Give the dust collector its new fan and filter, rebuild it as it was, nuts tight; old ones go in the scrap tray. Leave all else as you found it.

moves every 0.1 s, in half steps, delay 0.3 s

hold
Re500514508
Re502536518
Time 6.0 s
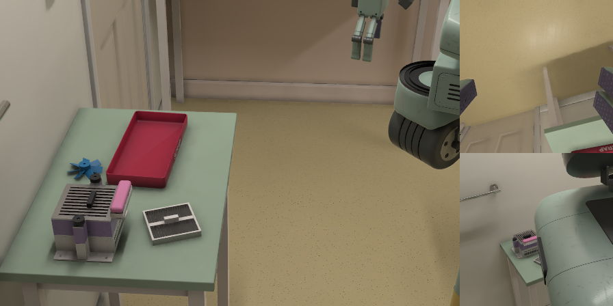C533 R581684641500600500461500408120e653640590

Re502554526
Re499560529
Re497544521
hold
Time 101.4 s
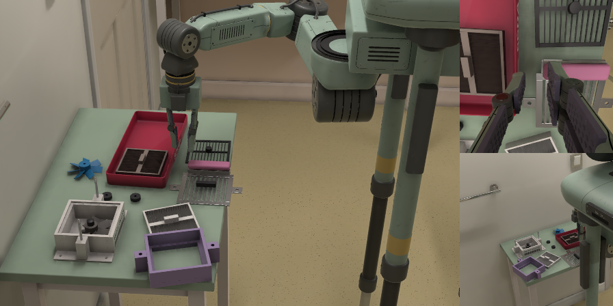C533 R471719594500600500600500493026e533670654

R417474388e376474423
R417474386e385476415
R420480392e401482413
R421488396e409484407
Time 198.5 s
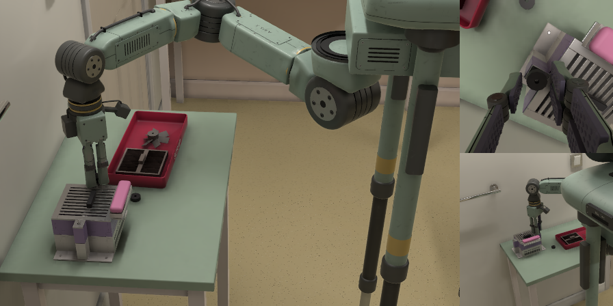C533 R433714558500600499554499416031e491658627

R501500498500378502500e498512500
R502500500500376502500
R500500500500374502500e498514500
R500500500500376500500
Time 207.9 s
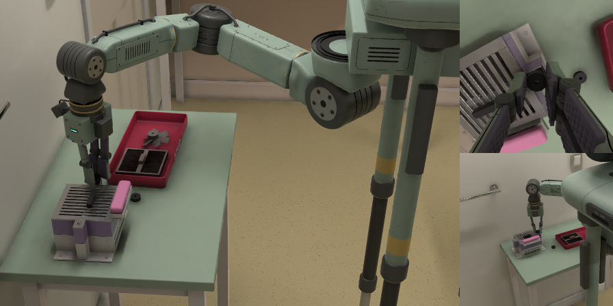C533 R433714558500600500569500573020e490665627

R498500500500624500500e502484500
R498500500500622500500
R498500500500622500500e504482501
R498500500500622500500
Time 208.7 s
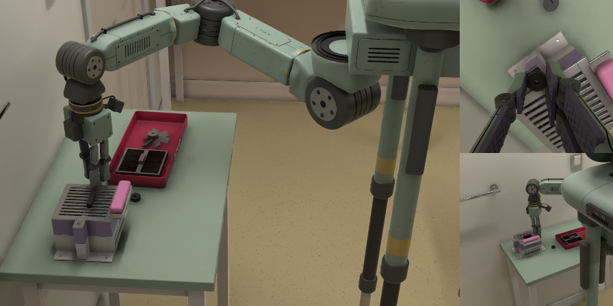C533 R433714558500600500568500427020e491660627

R500500500498624500500e506476499
R500500500498626500500
R500500500498624500500e505474497
R500500500498624500500
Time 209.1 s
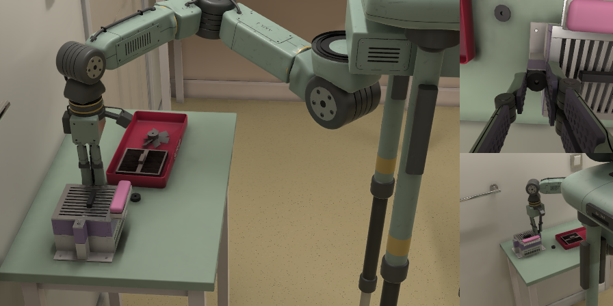C533 R433714558500600500488500401020e492656627

R500500500498624500500e507470496
R500500500498626500500
R500500500498618500511e507470494
R500500500498584500500
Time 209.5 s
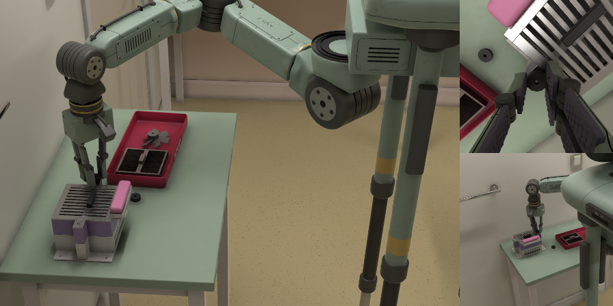C533 R433714558500600500411500455020e493649626

R500500500500546500500
R500500500500516500500
R500500500500504500500
hold
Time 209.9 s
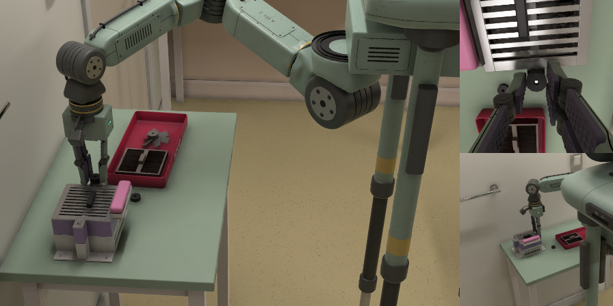C533 R433714558500600500403500523028e494645625

hold
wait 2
R500500500500452500500
R500500500500402500500e495524505
R498500500500378500500
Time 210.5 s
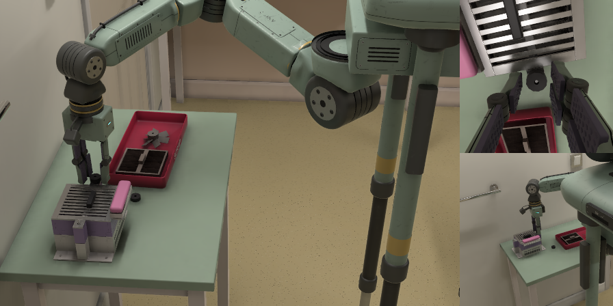C533 R433714558500600500404500527031e494645625

R498500500500378502500e495526505
R500500500500376500500
R500500500500376500500e497522505
R500500500500376500500
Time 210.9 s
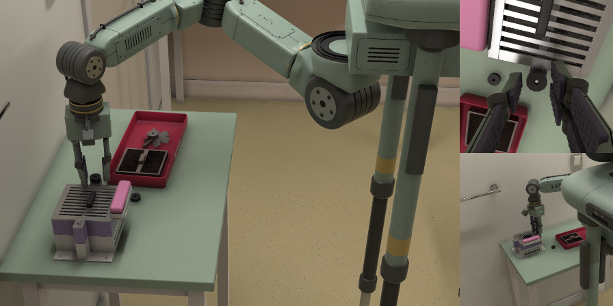C533 R433714558500600500403500474031e493649626

R498500500500376502500e494520499
R498500500500376502500
R498500499500376500500e496518501
R500502498500378500500
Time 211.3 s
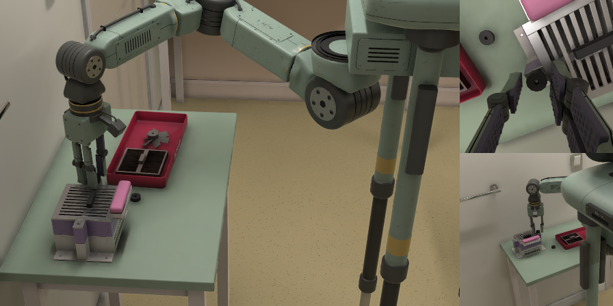C533 R433714558500600499459499409031e492654627

R500500498500376500500e496516499
R502500500500376502500
R500500500500378502500e496516499
R501500498500374502500
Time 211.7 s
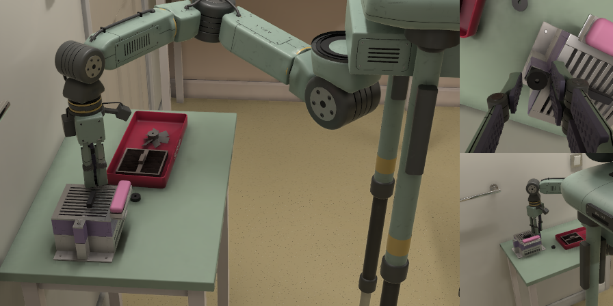C533 R433714558500600499543499410031e491659627

R500500498502378500500e495510497
R500500500502376501500
R500500500500376502500e498508499
R502502500500378500500
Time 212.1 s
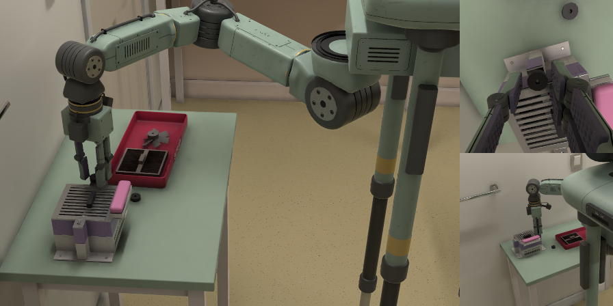C533 R433714558500600499597500476031e490663627

R502500500500378500500e498510499
R502500500500378500500
R500500500500374500500e500510502
R500500500500376500500
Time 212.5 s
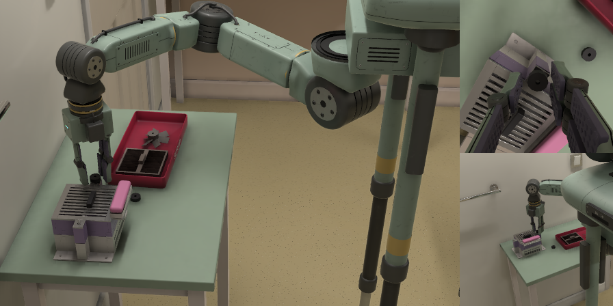C533 R433714558500600500580500559031e490665627

R500500502500378500500e500510502
R502500501500378500500
R500500502500382502469e500504500
R500502500500416502500
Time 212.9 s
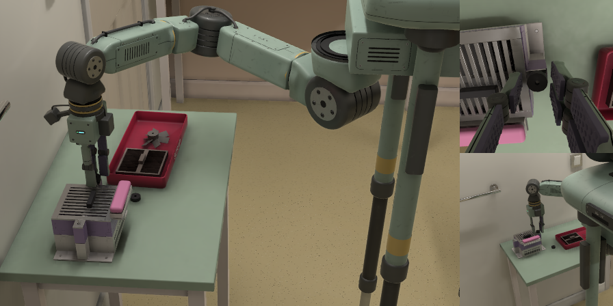C533 R433714558500600500506500600031e489668627

R500500500500454500500
hold
R500500500500496500500
hold
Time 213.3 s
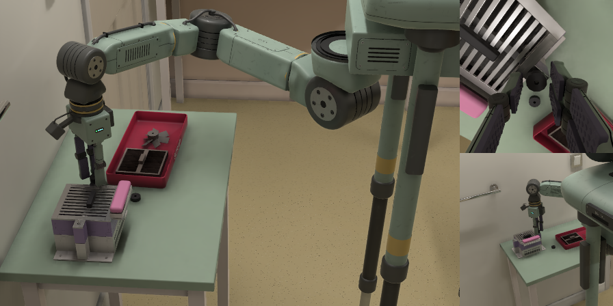C533 R433714558500600500435500576027e490669627

hold
hold
hold
R500500500500548500500
